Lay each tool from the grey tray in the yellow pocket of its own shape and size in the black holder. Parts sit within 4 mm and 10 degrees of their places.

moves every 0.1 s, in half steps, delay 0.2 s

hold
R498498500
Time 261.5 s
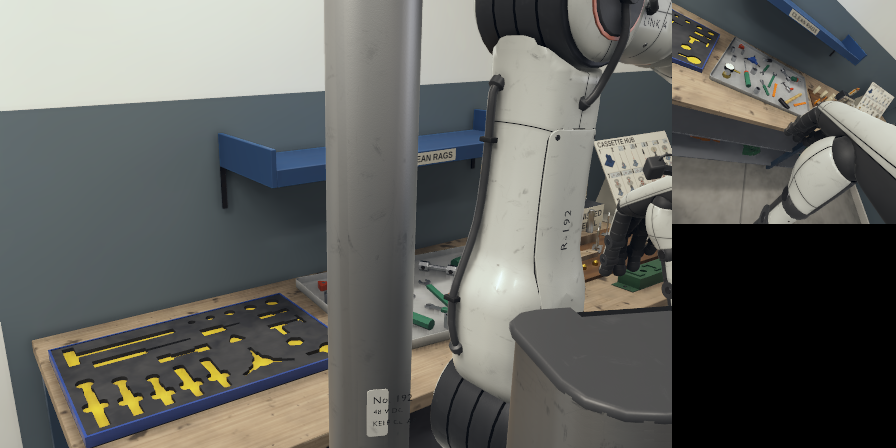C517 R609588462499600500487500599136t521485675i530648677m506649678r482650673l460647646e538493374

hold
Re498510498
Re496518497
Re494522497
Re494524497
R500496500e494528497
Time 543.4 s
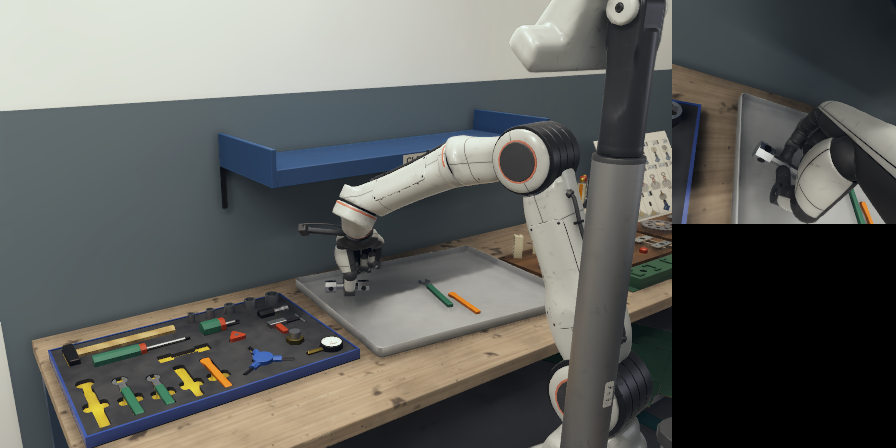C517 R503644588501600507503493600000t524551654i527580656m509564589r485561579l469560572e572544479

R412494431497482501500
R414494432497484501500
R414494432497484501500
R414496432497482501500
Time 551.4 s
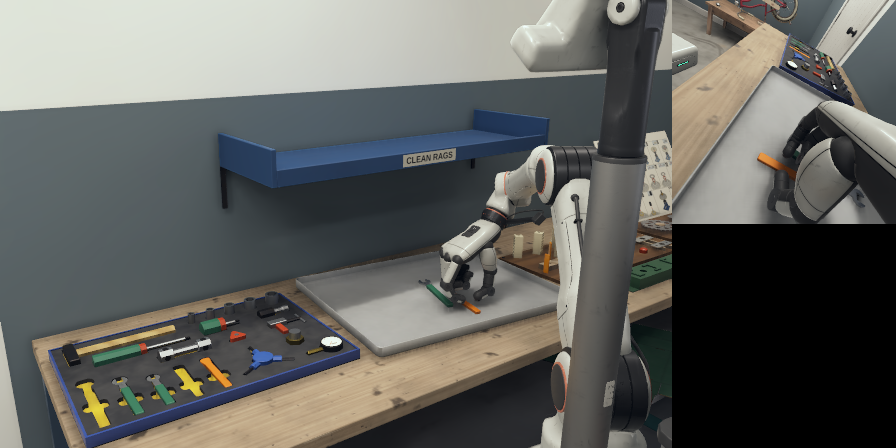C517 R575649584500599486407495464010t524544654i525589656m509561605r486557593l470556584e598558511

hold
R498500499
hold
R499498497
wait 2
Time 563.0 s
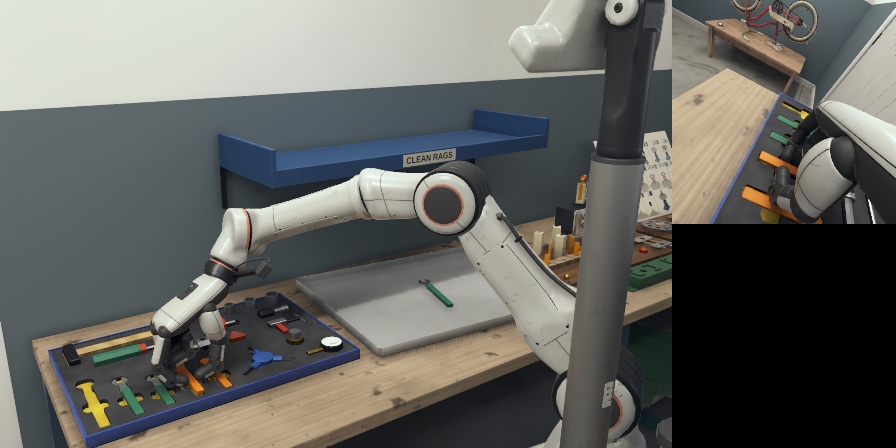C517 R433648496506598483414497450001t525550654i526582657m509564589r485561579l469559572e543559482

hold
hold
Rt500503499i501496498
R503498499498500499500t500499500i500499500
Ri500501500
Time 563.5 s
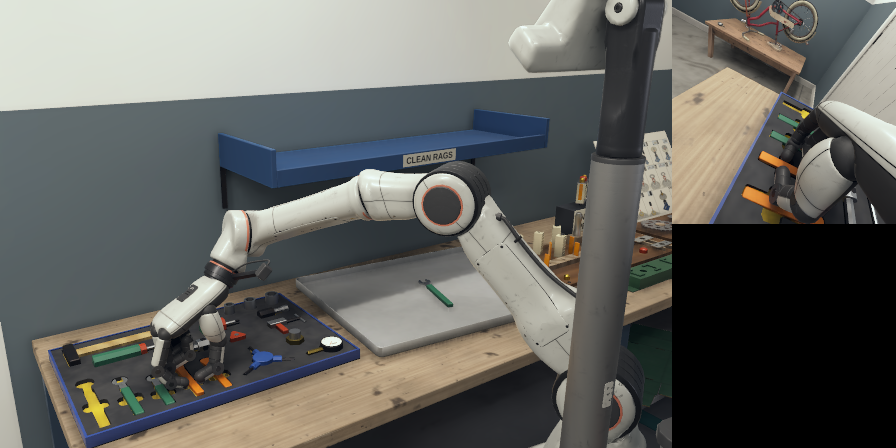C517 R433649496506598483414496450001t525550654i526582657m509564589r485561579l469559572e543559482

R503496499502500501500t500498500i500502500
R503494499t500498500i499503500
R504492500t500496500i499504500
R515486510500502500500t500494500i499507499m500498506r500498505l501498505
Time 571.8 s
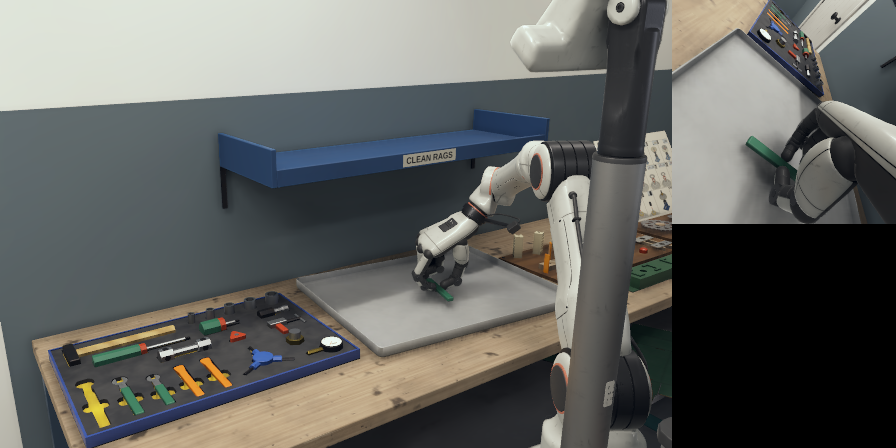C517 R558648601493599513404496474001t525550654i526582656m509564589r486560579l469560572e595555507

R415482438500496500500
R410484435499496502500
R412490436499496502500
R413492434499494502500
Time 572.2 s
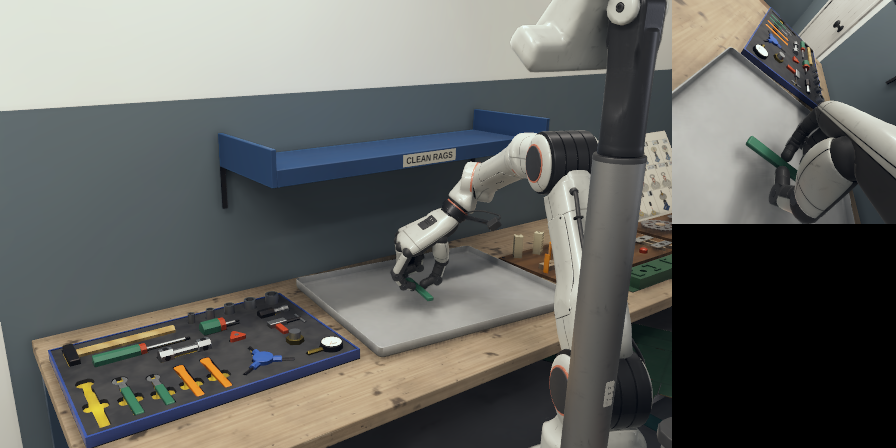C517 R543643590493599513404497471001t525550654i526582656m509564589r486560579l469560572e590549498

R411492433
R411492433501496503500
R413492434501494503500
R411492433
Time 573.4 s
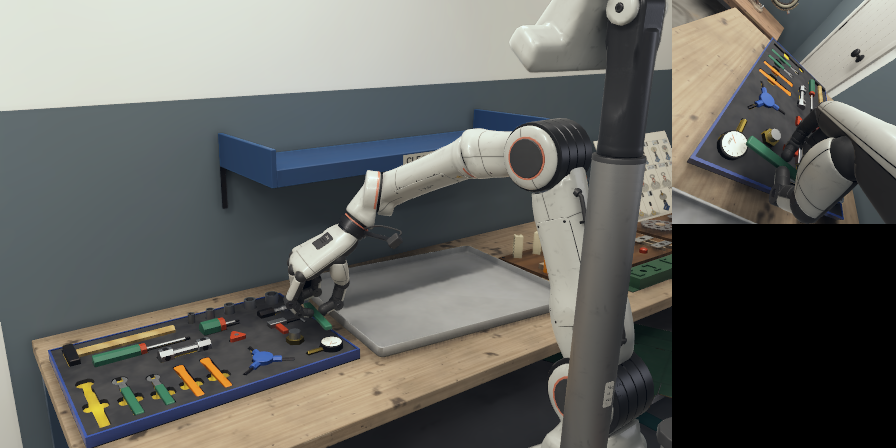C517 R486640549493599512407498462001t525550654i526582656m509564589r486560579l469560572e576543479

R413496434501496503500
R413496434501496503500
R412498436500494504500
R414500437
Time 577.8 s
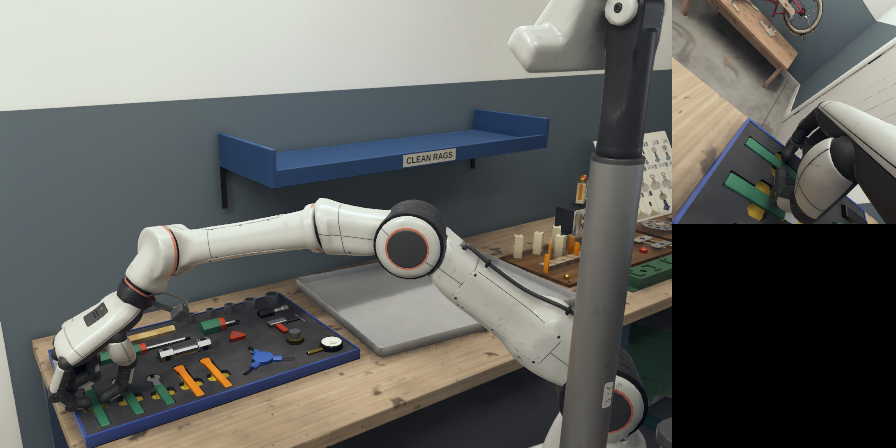C517 R395649482491599510415497448003t524549654i526582656m509564589r486560579l469560572e526572472

R512462502498500499500m500499508r500498505l501497505
R529440504495500497500m499500508r500498510l501498508
R546426506493500496500m499500508r500498507l500499506
R555416506491500495500m500499507r500500505l500499505
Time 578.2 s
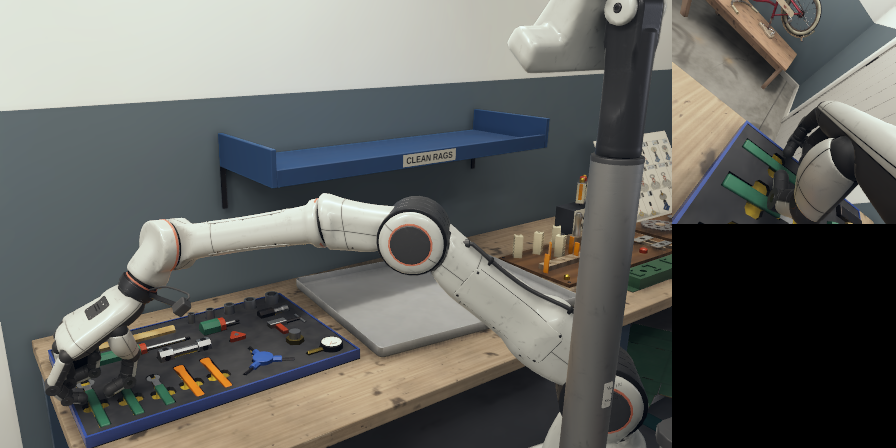C517 R396645482490599510415496448012t525543654i525590656m509563595r486559583l469557575e528570472

R558414506490500493500m500500503r500500503
R557416507490498493500m500500503r500500503l501500503
R553424507490498493500
R546444504493500492500r500499502
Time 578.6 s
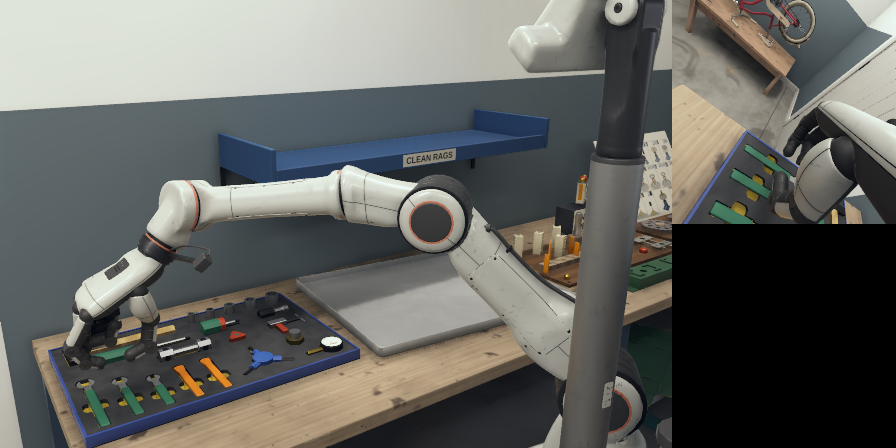C517 R407628483493600504414496448014t525541654i525592657m509562603r486558591l469555583e536562472

R535468502495500493500
R521490499
R509502500
hold
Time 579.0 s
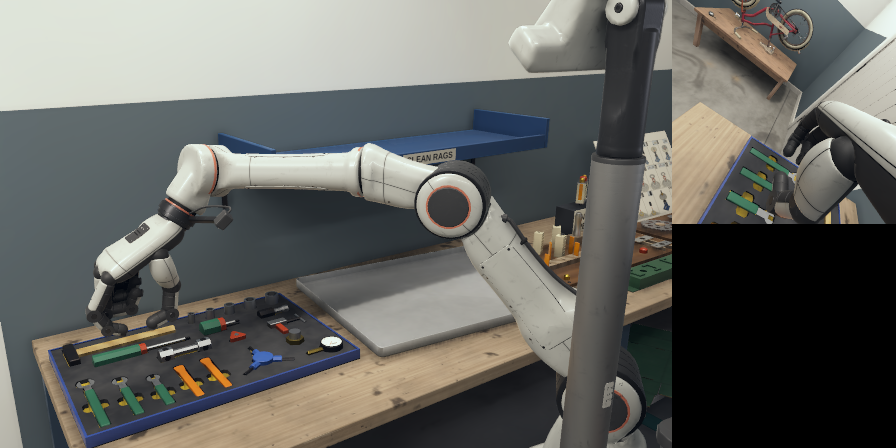C517 R415616484496600499415496448014t525541654i525592657m509562605r486557594l470556585e542557473

hold
hold
hold
hold
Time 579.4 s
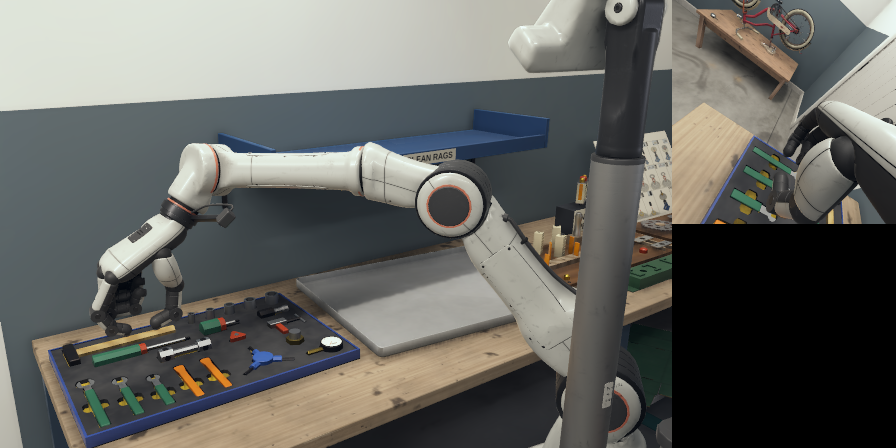C517 R417616484498600498415497448014t525541654i525592657m509562605r486557594l470556585e542557473

hold
hold
hold
hold
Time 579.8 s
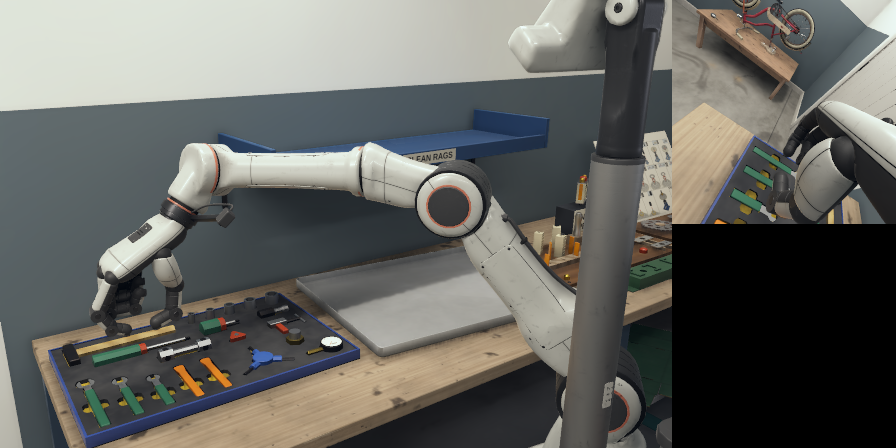C517 R417616484498600498415497448014t525541654i525592657m509562605r486557594l470556585e542557473

hold
hold
hold
hold
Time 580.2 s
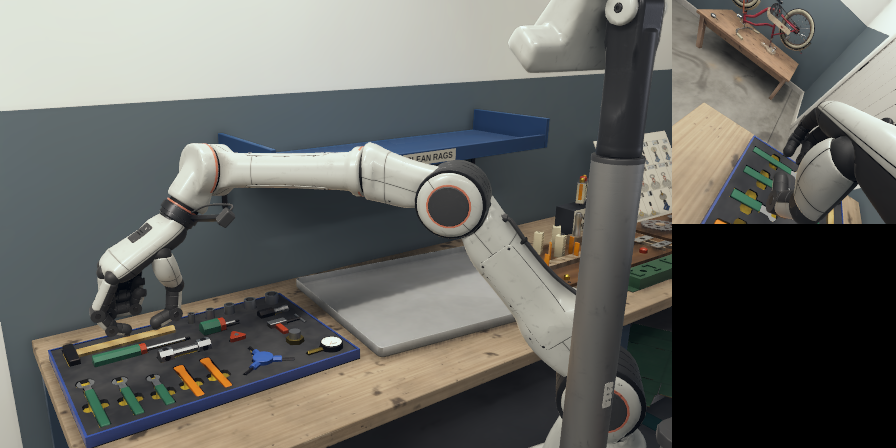C517 R417616484498600498415497448014t525541654i525592657m509562605r486557594l470556585e542557473

done
